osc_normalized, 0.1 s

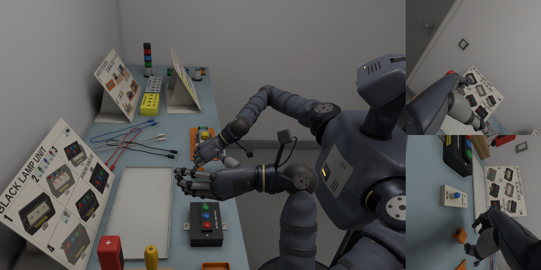R 504 -255 51, 39 -38 -84, 70 71 1, 25, tips 15 19 124, 15 75 125, 6 44 74, -10 41 65, -21 39 60. L 533 112 349, 63 -76 -17, -76 -64 4, 96, tips 15 12 123, 21 -106 124, 4 -106 125, -13 -107 122, -28 -104 102. Base. Camera 566 624 753, -6 -84 -54, -100 4 5

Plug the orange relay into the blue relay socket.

[-0.010, -0.002, -0.010, -0.040, -0.040, 0.000, 0.48, 0.000, 0.000, 0.000, 0.000, 0.000, 0.000, 0.000, 0.000, 0.000, 0.000, 0.000, 0.000, 0.000, 0.000, 0.000, 0.000, 0.000, 0.000, 0.000, 0.000, 0.000, -1.00, 0.000, 0.000, 0.000, 0.000, 0.000, 0.000, 0.000, 0.000, 0.000, 0.000, 0.000, 0.000, 0.000, 0.000, 0.000, 0.000, 0.000, 0.000]
